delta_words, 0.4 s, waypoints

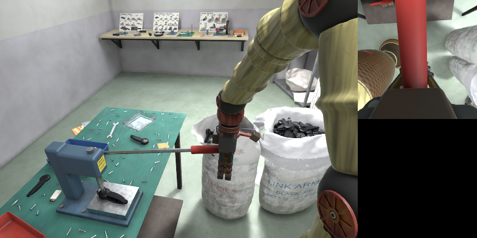R 135 575 567, -1 100 -1, 23 1 97, 17. Base. Camera 1532, -2 53 85, 100 4 0

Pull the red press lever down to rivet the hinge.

R right 2 down 6 near 3 tipaway 0 B499501500
